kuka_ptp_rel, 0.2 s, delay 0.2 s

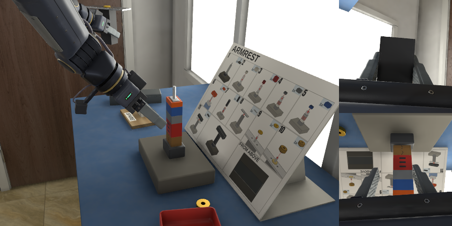R joints -15 45 20 110 -105 46 105, 534 -10 153, 68 1 -73, -8 100 -6, 58. L joints 15 18 -19 108 31 -20 -36, 517 548 243, 67 55 -50, -64 77 0, 49. Torso joints 573. Base. Camera 368 -645 467, 27 87 -42, 95 -30 0

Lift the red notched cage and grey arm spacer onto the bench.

R: PTP_REL {A1 -0.04, A2 0.27, A3 -0.01, A4 -0.01, A5 -0.82, A6 0.10, A7 1.09}
L: PTP_REL {A1 -1.20, A2 0.18, A3 -1.01, A4 -0.19, A5 1.99, A6 0.07, A7 -1.23}
L: GRIP(38.7)
